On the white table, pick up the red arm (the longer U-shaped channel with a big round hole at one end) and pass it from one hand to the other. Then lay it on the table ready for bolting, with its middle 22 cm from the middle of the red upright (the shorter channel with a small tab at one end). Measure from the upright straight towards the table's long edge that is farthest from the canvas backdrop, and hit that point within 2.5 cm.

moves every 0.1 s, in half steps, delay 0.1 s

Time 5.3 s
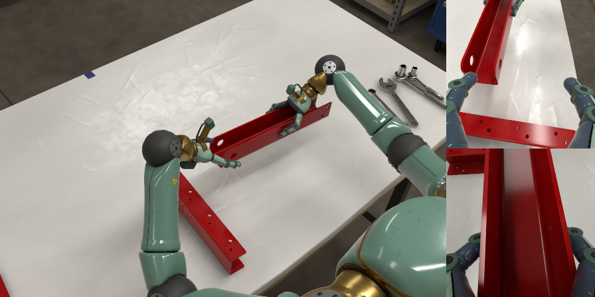C547 R540725476436561454441499581042t500475596i500528597e608718450 L514707443561561551565499424062t500538598i500465598e494714366

R469458466500490500500 L549498583493502512500t500504499i500494499
R483474479 L545498574494502510500
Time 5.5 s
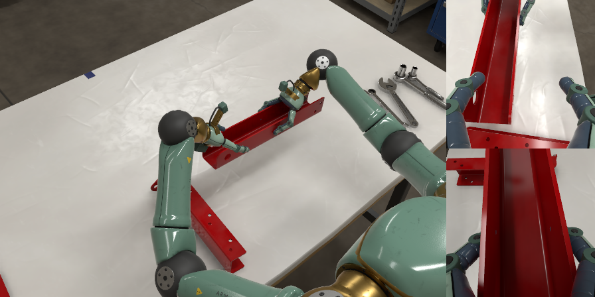C547 R537722473438562452438499579042t500475596i500528597e606717450 L518708450559563550564499424053t500534598i500470599e495712371

R494486491500498500500 L537498561496500507500i500488498
L524498539497500505500
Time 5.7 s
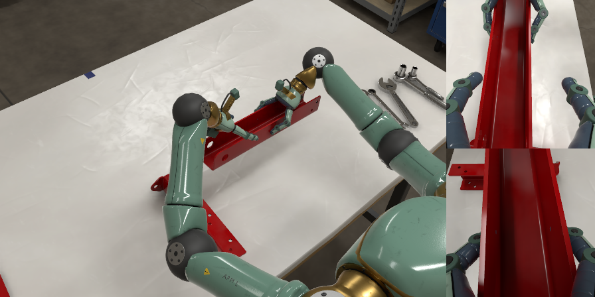C547 R536720472438562451437499578042t500475596i500528597e605716450 L522707458558567547564500423067t500540597i500462598e499708379

L512498518499500504500
L505498503
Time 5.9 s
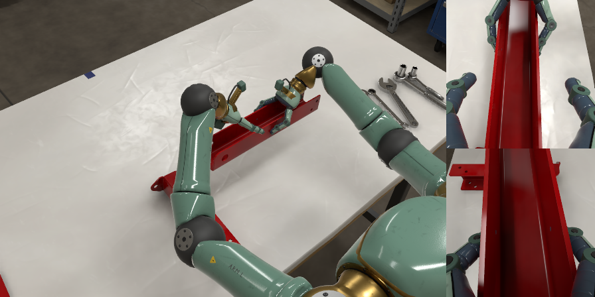C547 R536720472439562451437499577042t500475596i500528597e604716451 L524707462556568547564500423071t500542597i500460597e502705383

hold
hold
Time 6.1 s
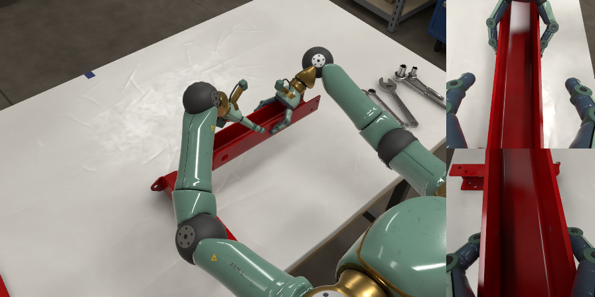C547 R536720472439562451437499577042t500475596i500528597e604716450 L524708462556569547564500423072t500542597i500459597e503704384

hold
hold
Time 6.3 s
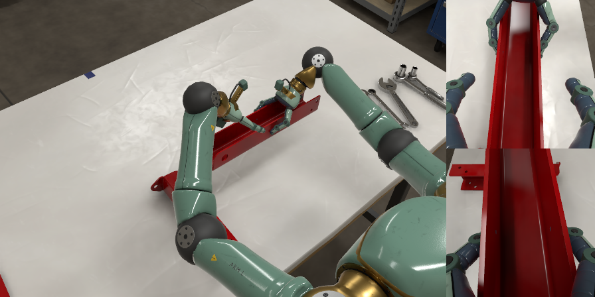C547 R536720472439562451437499577042t500475596i500528597e604716450 L524708462556569547564501423072t500542597i500459597e503704384

hold
R502492493 L500496492
hold
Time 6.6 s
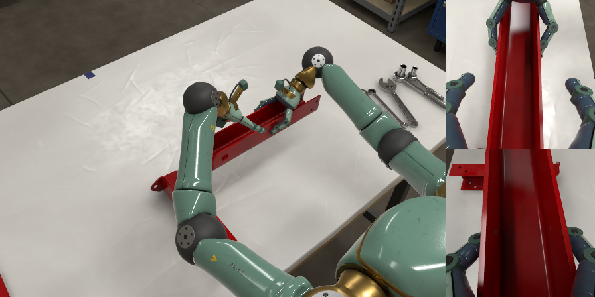C547 R536720472439562451437499578042t500475596i500528597e604716450 L524708462556569547564500423072t500542597i500459597e503704384

hold
hold
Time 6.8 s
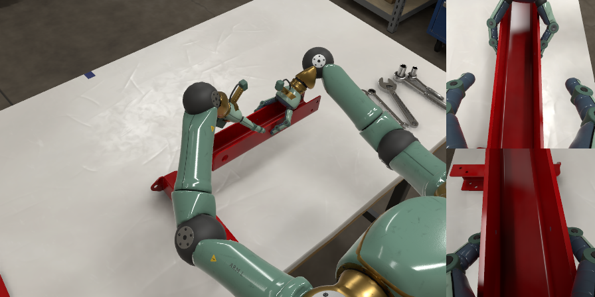C547 R536720471439562451437499578042t500475596i500528597e604716450 L524707462556568547564501423072t500542597i500459597e503704384

L504506499496500501500
L509514502495500503500t500495500i500505500
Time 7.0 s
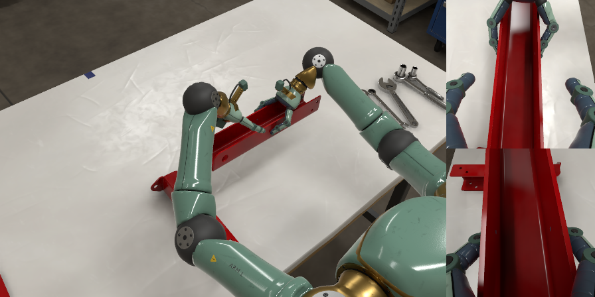C547 R536720471439562451437499578042t500475596i500528597e604716450 L524707462556569547564500423072t500542597i500459597e503704384

L514526507491498506500
L519536510490498509500i500505500
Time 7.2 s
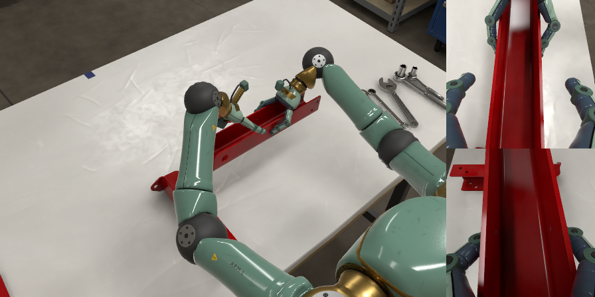C547 R536720471439562451437499578042t500475596i500528597e604716450 L525709462555570545564499423070t500541597i500460597e504704384

L519538512492498508500t500498500i500505500e525506519
L519536510i500505500
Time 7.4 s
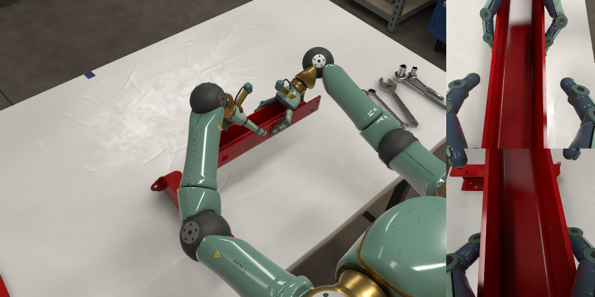C547 R536720471439562451437499578042t500475596i500528597e604716450 L527713464553574543565498424063t500537597i500463597e505704386

L514530507499500502500t500498500i500505500
R501492496 L509522502t500497500i500505500
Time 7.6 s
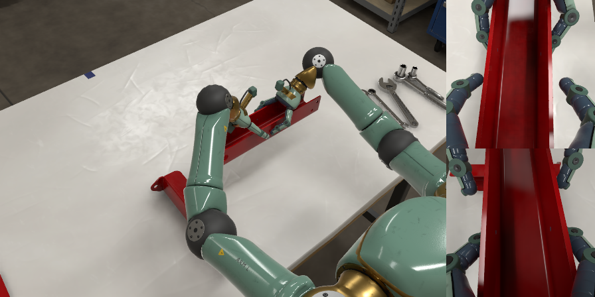C547 R536720471439562451437499578042t500475596i500528597e604716450 L529717466551575542565498424059t500536597i500466597e507706387

L504512499t500497500i500505500
Lt500497500i500505500
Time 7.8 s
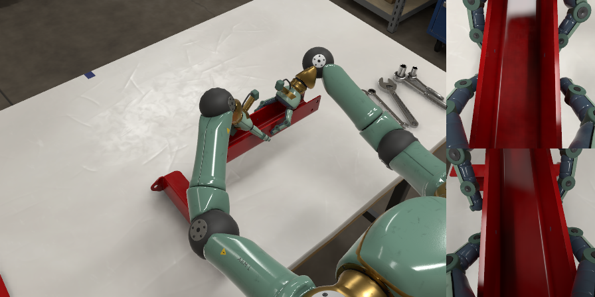C547 R536720471439562451437499578042t500475596i500528597e604716450 L530720466551576541565498424055t500535597i500469597e508707388

Lt500497500i500500501
L503498495t500497500i500499500
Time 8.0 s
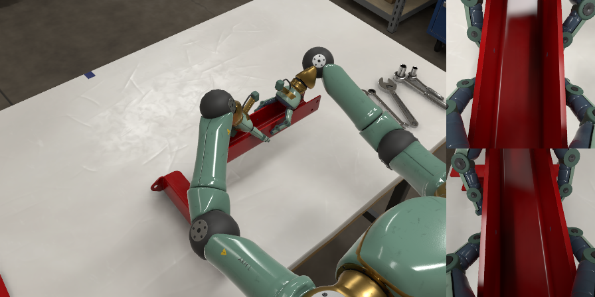C547 R536720471439562451437499577042t500475596i500528597e604716450 L530721467551576541565498424051t500533597i500471597e509707388

Lt500497500
L501498496t500497500
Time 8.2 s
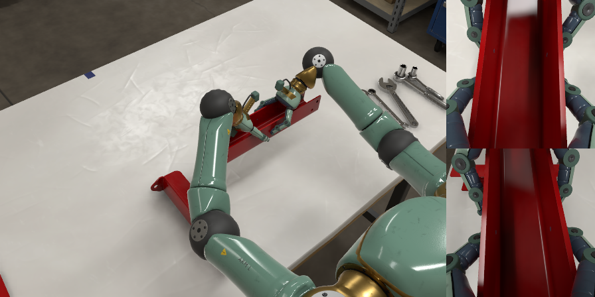C547 R536720471439562451437499578042t500475596i500528597e604716450 L530721467551576541565498424051t500531597i500469597e509707388

Lt500497500
hold
Lt500497500
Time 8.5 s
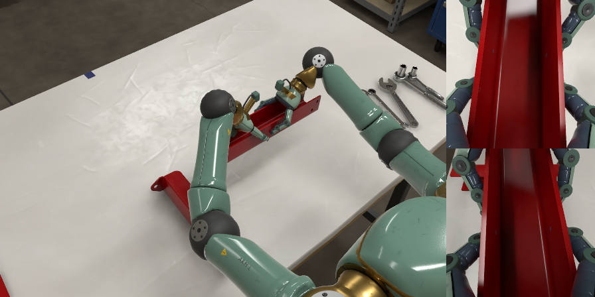C547 R536720471439562451437499578042t500475596i500528597e604716450 L530721467551576541565498424048t500528597i500469597e509707388

hold
Lt500500499i500501500
Lt500486497i500523496
Lt500472490i500541484
Lt500464482i500548470
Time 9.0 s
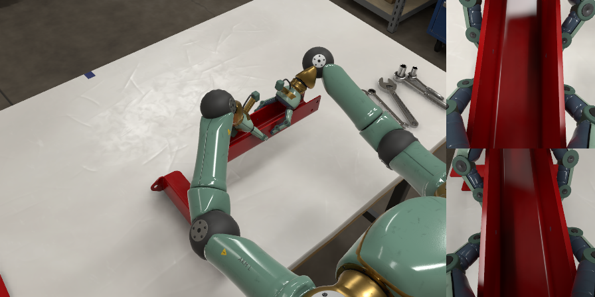C547 R536720471439562451437499578042t500475596i500528597e604716450 L530721467551576541565498424044t500526596i500471597e509707388

hold
Lt500464480i500548468
Lt500464481
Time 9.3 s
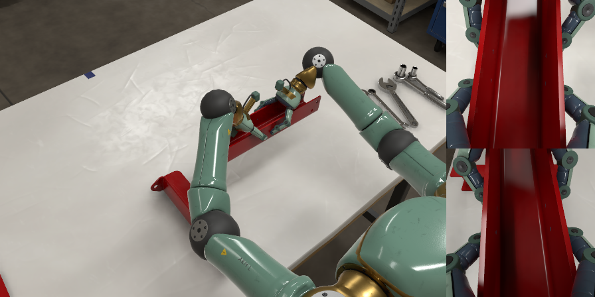C547 R536720471439562451437499578042t500475596i500528597e604716450 L530721467551576541565498424042t500525596i500472596e509707388

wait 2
L499496496503500495500
R501498496t500527490i500458479 L499496494506500492500
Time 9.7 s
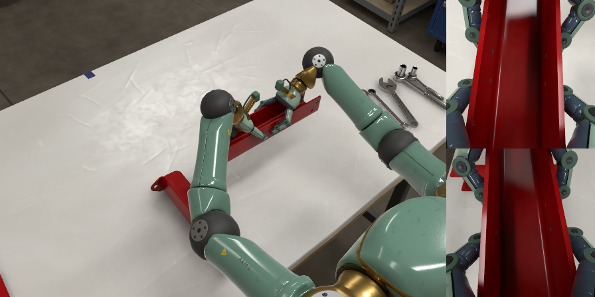C547 R536720471439562451437499578042t500475596i500528597e604716450 L530721467551576541565498424042t500525596i500472596e509707388

Rt500510498i500483497 L499496494508498490500
Rt500499500i500501500 L499494494508498490500
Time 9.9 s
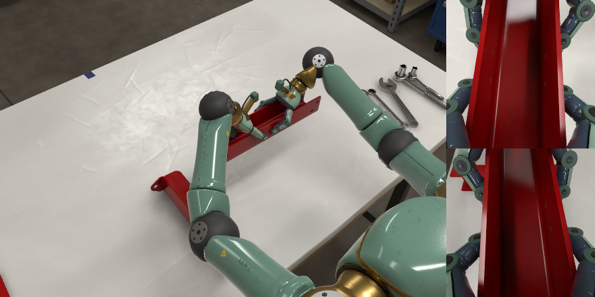C547 R536720471439562451437499578042t500475596i500528597e604716450 L530721467553573543565498424042t500525596i500472596e508708387

Rt500497500i500503500 L499494496506500492500
Rt500495500i500504500
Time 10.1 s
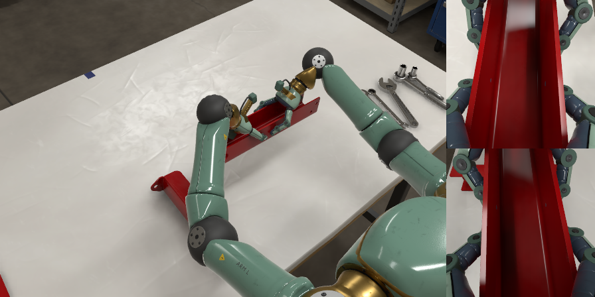C547 R536720471439562451437499578045t500474596i500530597e604717450 L530721466555570545566497424042t500525596i500472596e508710386

Rt500484500i500513500 L501492496
R501500496t500487500
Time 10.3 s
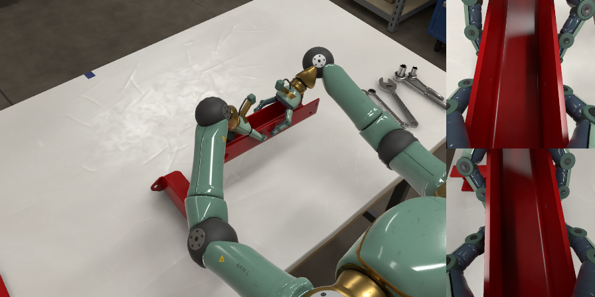C547 R536720471438561451437499578050t500472596i500532597e604716450 L530721467556569546565497424042t500525596i500472597e508710386

Rt500492500i500505500
hold
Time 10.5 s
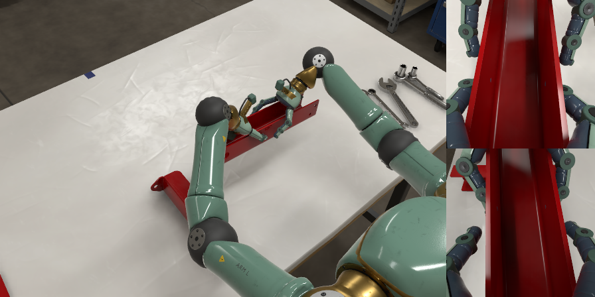C547 R536720471438561451437499578069t500461596i500541597e604716450 L530721467556569546565497424042t500525596i500472597e508710386

R501498498t500497500i500502500
R507490502t500491500i500508500
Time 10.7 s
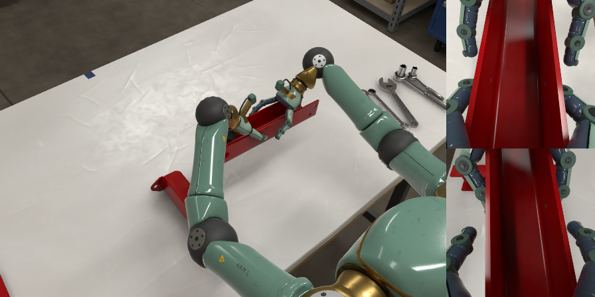C547 R536720471439562451437499578072t500459596i500541597e605717450 L530721467556569546565497424042t500525596i500472597e508710386

R514480509
R530470515500504500500 L490494494502498500500
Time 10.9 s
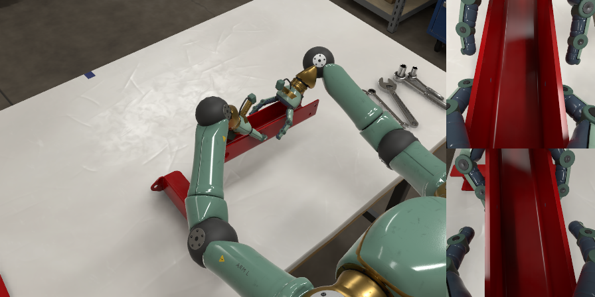C547 R536719472439562451437499578079t500455596i500545597e605716451 L530721467556569546565497424042t500525596i500472597e508710386

R546460522500508500500 L480498493502492500500
R567458521500516500500 L457506492504484501500
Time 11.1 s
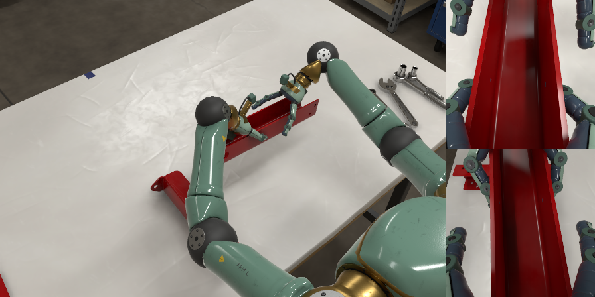C547 R539717474438562451438499578083t500450596i500549597e606715452 L530721467555569546566498424042t500525596i500472597e508710386

R584462517500526500500e575492503 L432514492506478501500
R594466512500534500500 L413518490507470502500
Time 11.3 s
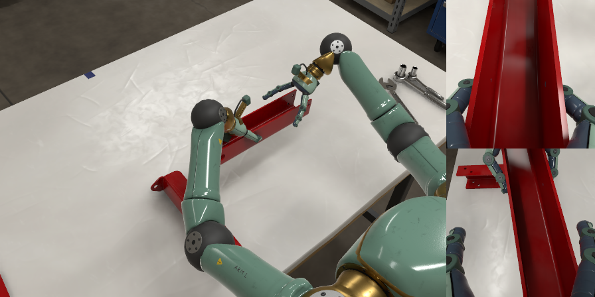C547 R546712477435562455442499581083t500450596i500550597e611713452 L526722466553569549569499428042t500525596i500472597e506711384

R595468508500534500500 L406520488507466502500
R577474504500528500500 L403522489507466502500
